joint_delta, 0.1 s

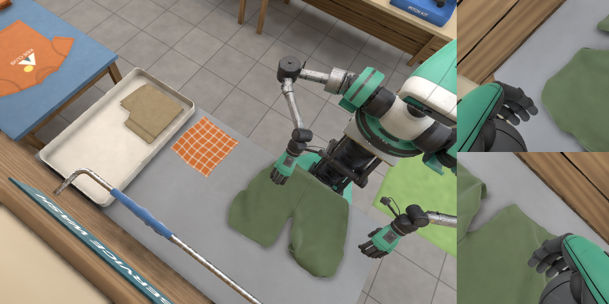R joints 72 75 -68 127 -119 63 -138, 471 -225 159, -1 1 -100, 98 22 0, 52, tips 14 13 125, 21 80 125, 4 80 125, -13 81 122, -27 83 109. L joints 99 70 -97 130 52 -66 65, 472 193 163, 5 0 -100, -100 8 -5, 51, tips 15 -14 125, 21 -80 125, 4 -80 126, -13 -81 122, -28 -83 109. Torso joints 256. Base. Camera 951 -212 1234, -34 -23 -91, -65 75 6

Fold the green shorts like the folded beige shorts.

R499509501506502495499501t500500500i500500500m500500500r500500500l500499500 L502499501507497494505501t500500500i500500500m500501500r500500500l500500500 B515514492
